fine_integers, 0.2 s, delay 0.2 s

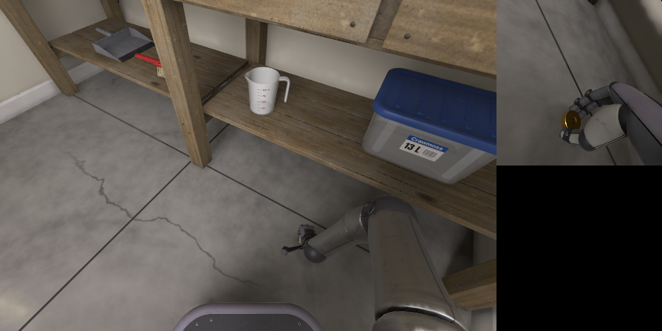R 446 -201 74, 0 0 -100, 98 -17 0, 21, tips 13 22 105, 20 56 106, 5 55 105, -9 36 47. Base. Head 0 52. Camera 126 -1 933, 62 0 -79, 0 -100 0
44633,-20102,7365,-24044,-20180,19,2117,1253,2172,10456,1981,5571,10553,495,5527,10503,-871,3592,4717,0,0,0,-12,9021

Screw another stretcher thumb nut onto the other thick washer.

44623,-20079,7367,-24042,-20176,10,617,1354,3216,10205,1884,4945,10398,495,5148,10384,-869,3596,4709,0,0,0,-16,9021
